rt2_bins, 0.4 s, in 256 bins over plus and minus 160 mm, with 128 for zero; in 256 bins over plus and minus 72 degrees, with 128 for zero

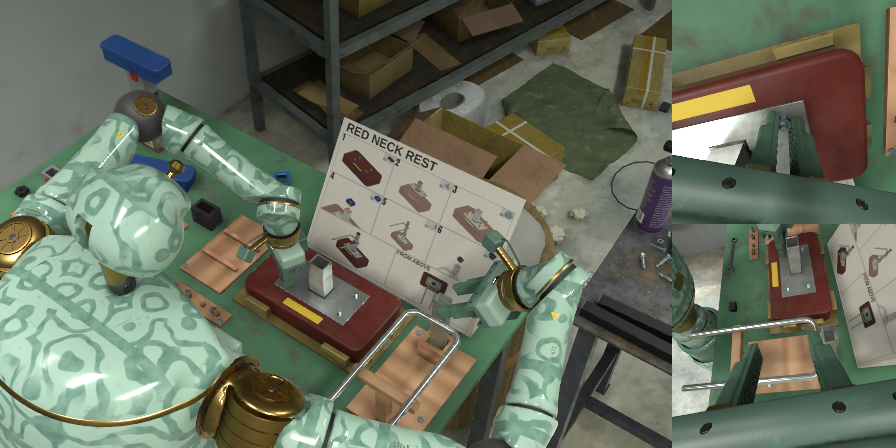R 470 -295 261, -7 74 -67, 100 9 -1, 47. L 459 70 68, 0 -1 -100, 46 89 -1, 12. Base. Camera -290 -664 1298, 54 44 -72, 61 -79 -2

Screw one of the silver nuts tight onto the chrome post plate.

0 128 128 128 128 128 128 147 128 128 128 128 128 124 255 128 128 128
